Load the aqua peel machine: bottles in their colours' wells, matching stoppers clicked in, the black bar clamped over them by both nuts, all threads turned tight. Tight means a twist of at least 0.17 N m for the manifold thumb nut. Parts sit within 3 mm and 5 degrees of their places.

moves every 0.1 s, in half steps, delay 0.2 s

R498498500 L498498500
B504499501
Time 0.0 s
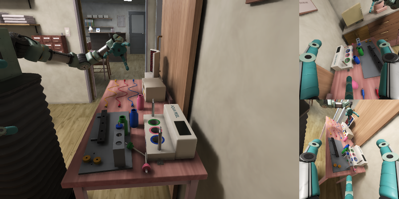C524 R414536329541523589591488461142t500418647i571541647m429541647e344575273 L460537471524527407404495474142t500582647i571459647m429459647e384554523

B513495505
B526491510
B539486515
B548484518
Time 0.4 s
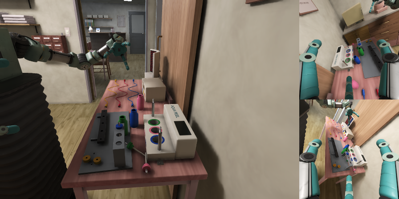C524 R418535329540523589592488462142t500418647i571541647m429541647e350575272 L462536472525526407404495473142t500582647i571459647m429459647e388554522

B552482520
B550483519
B544485517
L485492503 B533489513
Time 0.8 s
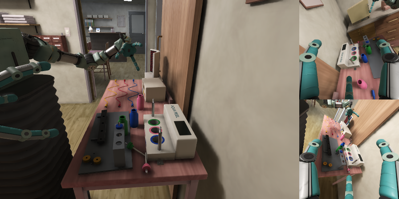C524 R444536327535523591594489467142t500418647i571541647m429541647e376575267 L481537471529527408405494468142t500582647i571459647m429459647e401554518

B521493508
hold
hold
hold
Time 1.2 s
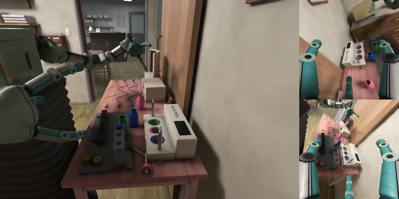C524 R454536326532523592595488470142t500418647i571541647m429541647e389575265 L488537472532527409406495466142t500582647i571459647m429459647e406554517

hold
hold
hold
hold
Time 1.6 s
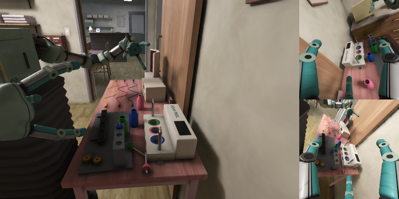C524 R453536327533523592594488470142t500418647i571541647m429541647e389575265 L487536472532527409406495466142t500582647i571459647m429459647e407554517

hold
hold
hold
hold
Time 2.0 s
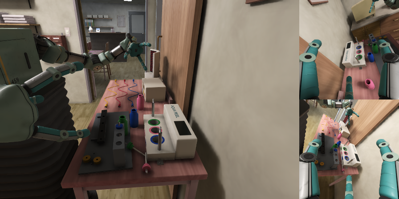C524 R453536326533523592594488469142t500418647i571541647m429541647e389575265 L487537472532527409406495466142t500582647i571459647m429459647e407554517

hold
hold
R500502508498500502500 L495502497504496501500
R501508521495500503500t500504500i497498500m503498500 L491508496510492502500t500496500i496502500m504502500
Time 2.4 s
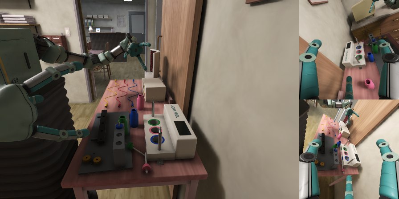C524 R454536327533523592594488469142t500418647i571541647m429541647e389575265 L487537472532527409406495466142t500582647i571459647m429459647e407554517

R508520545490502506500t500512500i490494500m510494500 L487524493521484505500t500488500i489506500m511506500
R518532568486504507500t500512500i490494500m510494500 L488542491533478507500t500488500i490506500m510506500
R525544590481504512500t500509499i491495499m509495499 L488566491544468512500t500490500i491506500m509506500
R528550603478504514500t500506500i491495500m509495500e564488515 L490582492552462514500t500494500i491506500m509506500
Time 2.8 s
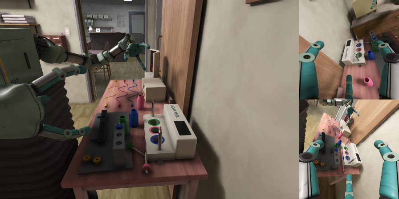C524 R455539332532527591595490469127t500429647i562536647m438536647e391575265 L486540471537536414409496459126t500571647i562464647m439464647e403555519

R530556613476504515500t500505500i490495500m510495500e581486522 L492594492558458515500t500495500i490505500m510505500
R532558620474506515500t500505500i490494500m510494500e596488536 L492600492562458516500t500495500i490505500m510505500e484498509
R532558620474506515500t500507500i490494500m510494500e604488546 L494606492564456516500t500494500i490505500m510505500
R533556618474506515500t500508500i490494500m510494500e610492560 L495608493566454517500t500492500i490506500m510506500
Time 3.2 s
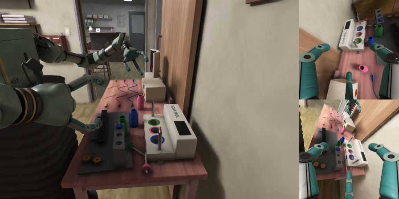C524 R460548349532541586595493468104t500436647i550529647m449529647e402573268 L485556470549562439420504440104t500564647i550471647m450471647e398554522

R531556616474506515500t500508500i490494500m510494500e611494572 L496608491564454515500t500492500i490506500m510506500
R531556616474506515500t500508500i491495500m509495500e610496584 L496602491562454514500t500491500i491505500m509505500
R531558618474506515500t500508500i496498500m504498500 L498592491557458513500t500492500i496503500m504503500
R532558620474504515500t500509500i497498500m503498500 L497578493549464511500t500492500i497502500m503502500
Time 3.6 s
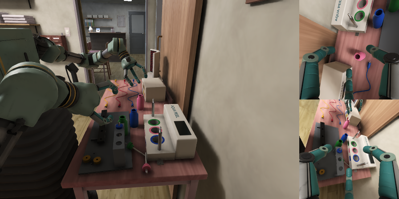C524 R466558368530555578594496466080t500446647i539522647m461522647e419571278 L485574470553582478435522427079t500554647i539477647m461477647e401555520

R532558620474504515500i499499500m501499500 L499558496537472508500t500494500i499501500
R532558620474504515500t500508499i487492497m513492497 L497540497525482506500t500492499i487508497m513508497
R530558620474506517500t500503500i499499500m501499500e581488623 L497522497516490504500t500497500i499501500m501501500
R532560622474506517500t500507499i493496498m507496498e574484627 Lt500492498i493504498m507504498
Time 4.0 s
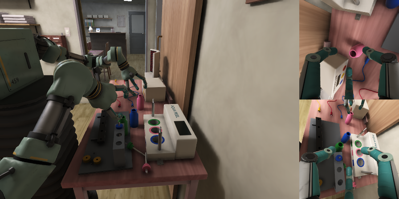C524 R471568387526568568593500464066t500456647i534519646m466519646e435570294 L485586470550587507447536423065t500544647i534481646m466481646e409557514

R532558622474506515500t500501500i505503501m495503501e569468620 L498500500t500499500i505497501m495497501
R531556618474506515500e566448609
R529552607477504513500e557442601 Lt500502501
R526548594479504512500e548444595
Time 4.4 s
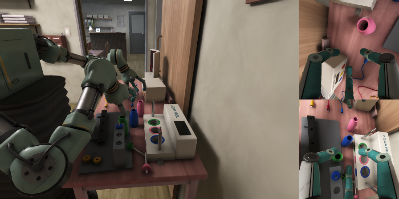C524 R477578406521579557592503461062t500460646i533519646m467519646e447565314 L485587470549587510448538424062t500541646i533481646m467481646e411557513

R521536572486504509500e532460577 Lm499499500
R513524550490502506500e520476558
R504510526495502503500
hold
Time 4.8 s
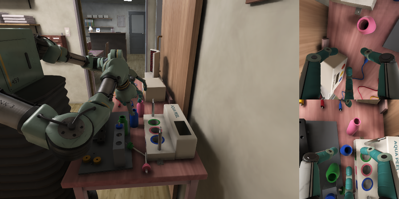C524 R480586419517586548591504459065t500459646i535520647m465520647e453557327 L485587471549587510448538424065t500541647i535480647m465480647e410557513

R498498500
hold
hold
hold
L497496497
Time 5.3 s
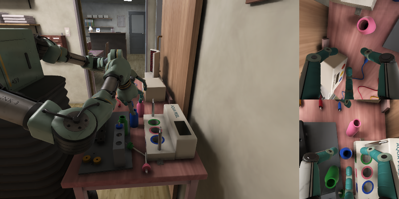C524 R481586421517587547591504459065t500459646i535520647m465520647e454557329 L485587471549587510448538424065t500541647i535480647m465480647e411557513

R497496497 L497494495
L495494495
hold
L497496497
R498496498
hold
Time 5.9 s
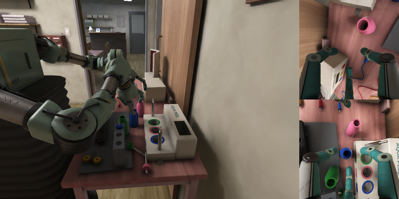C524 R481586421517587547591504459065t500459646i535520647m465520647e454557328 L485587470549587510448538424065t500541647i535480647m465480647e411557513

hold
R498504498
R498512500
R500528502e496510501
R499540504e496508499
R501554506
